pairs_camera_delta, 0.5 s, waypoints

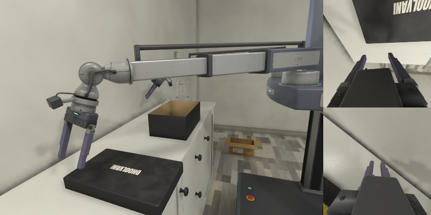R -95 -74 1169, -59 77 23, -16 -39 91, 20. L -249 140 490, -25 97 5, 88 25 -39, 67. Camera 357, -6 -97 -25

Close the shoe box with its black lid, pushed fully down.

R: position x=-2 y=-3 z=+7 rotation rx=+0.2 ry=+0.6 rz=+0.7 | L: position x=-13 y=+5 z=-17 rotation rx=-0.2 ry=+0.4 rz=+0.6
